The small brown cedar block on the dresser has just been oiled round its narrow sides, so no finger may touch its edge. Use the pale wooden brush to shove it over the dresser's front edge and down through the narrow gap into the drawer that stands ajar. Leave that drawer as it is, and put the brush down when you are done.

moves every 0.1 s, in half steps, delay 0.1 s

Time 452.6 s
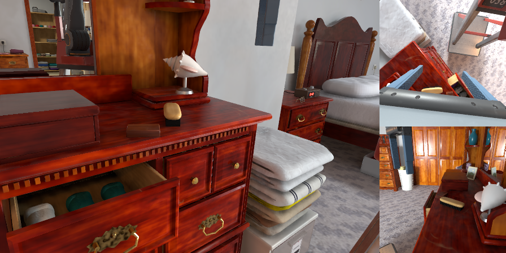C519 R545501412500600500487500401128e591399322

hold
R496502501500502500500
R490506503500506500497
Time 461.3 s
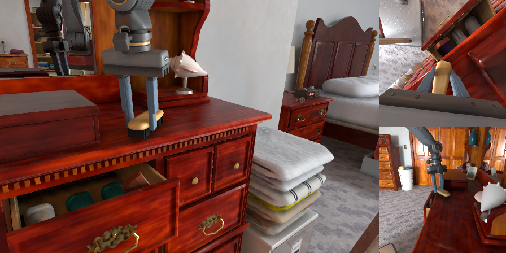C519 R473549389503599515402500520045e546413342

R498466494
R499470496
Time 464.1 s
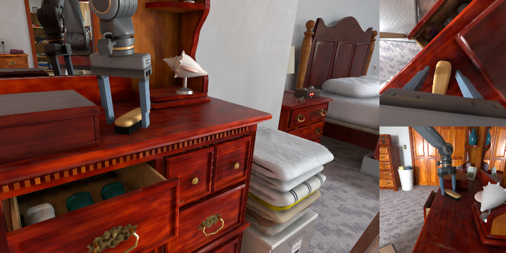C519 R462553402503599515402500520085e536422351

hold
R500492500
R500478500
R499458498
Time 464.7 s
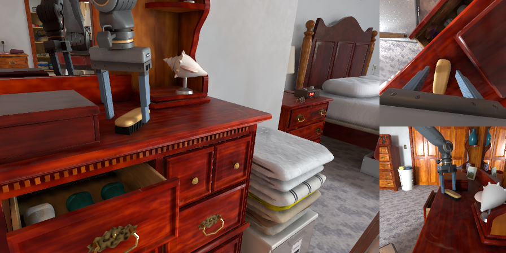C519 R462546402503599515402500520085e540419349

R516420481
R517428477
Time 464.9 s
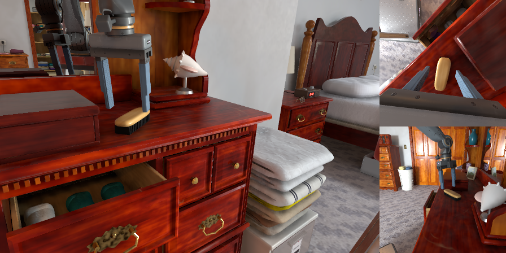C519 R463537401503599515402500520085e544415346

R515442479
R511458485
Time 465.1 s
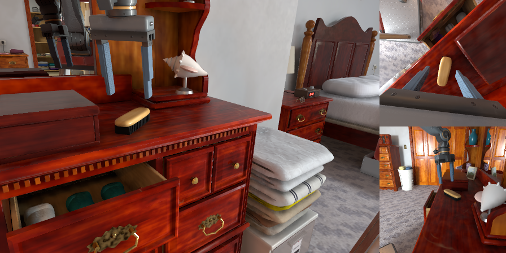C519 R465530398502599515402499520085e548412343

R508476490
R503490495
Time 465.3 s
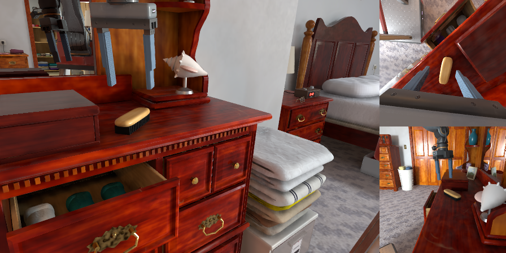C519 R466526397502599515402499520085e550411342

hold
hold
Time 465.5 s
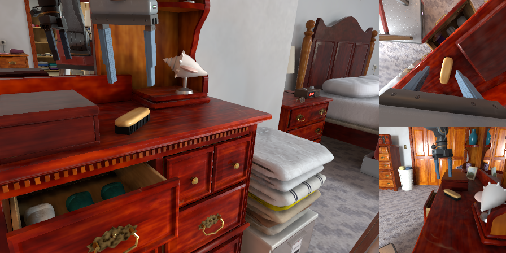C519 R467525396503599515402500520085e550411342

hold
hold
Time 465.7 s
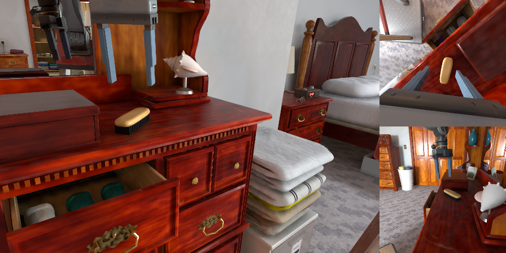C519 R467525396503599515402500520085e550411342

hold
hold
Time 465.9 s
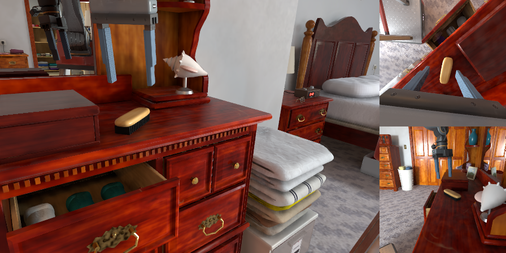C519 R467525396503599515402500520085e550411342

hold
hold
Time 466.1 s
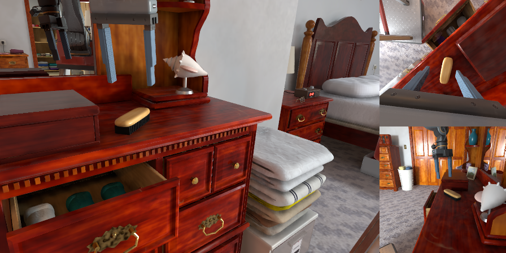C519 R467525396503599515402500520085e550411342

hold
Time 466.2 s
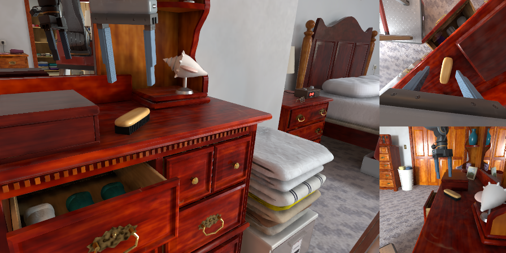C519 R467525396503599515402500520085e550411342

hold
hold
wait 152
done
